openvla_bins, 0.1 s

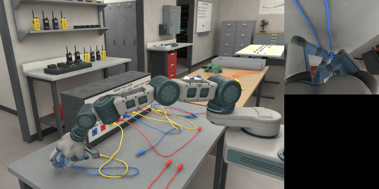R -314 279 881, -48 78 40, -78 -17 -60, 26, tips 0 -25 127, -23 0 99, 0 20 157, -20 0 157. Base. Camera 571, -2 -95 -31

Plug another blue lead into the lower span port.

139 115 133 128 134 130 18 128 128 128 128 128 128 128 128 128 128 128 128 128 128 128
